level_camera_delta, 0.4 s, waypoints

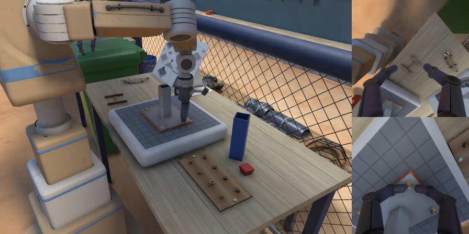R 34 520 893, 0 100 0, -18 0 -98, 15, tips 0 -16 130, 0 15 131. L -432 348 1263, 0 100 0, 32 0 95, 57, tips 0 37 146, 0 -36 146. Base. Camera 599, 0 50 87, 100 1 0

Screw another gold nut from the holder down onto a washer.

R500499501500435500485t500505500i500495499 L500500500t500500500i500500500
